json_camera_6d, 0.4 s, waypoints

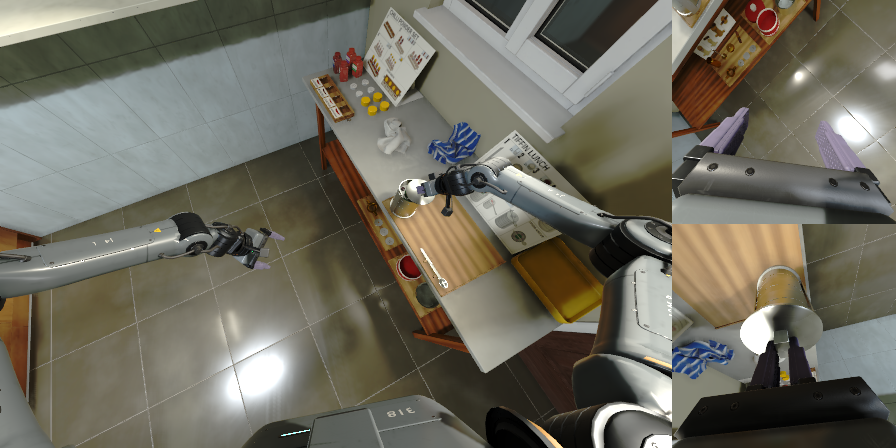R 325 -132 837, -15 -6 99, -95 30 -13, 17. L -212 91 745, 39 25 88, -45 89 -6, 94. Base. Camera 952, 0 -38 -93
{"right": {"position": [0.325, -0.132, 0.837], "rotation": [0.290, 0.952, 0.099, -0.945, 0.301, -0.128], "gripper": 0.017}, "left": {"position": [-0.212, 0.091, 0.745], "rotation": [0.804, 0.372, -0.464, -0.446, 0.893, -0.056], "gripper": 0.094}, "base": [0.000, 0.000, 0.000]}

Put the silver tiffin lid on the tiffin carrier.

{"right": {"position": [0.322, -0.133, 0.841], "rotation": [0.287, 0.953, 0.100, -0.946, 0.298, -0.126], "gripper": 0.000}, "left": {"position": [-0.212, 0.092, 0.745], "rotation": [0.804, 0.371, -0.465, -0.445, 0.894, -0.057], "gripper": 0.094}, "base": [0.000, 0.000, 0.000]}
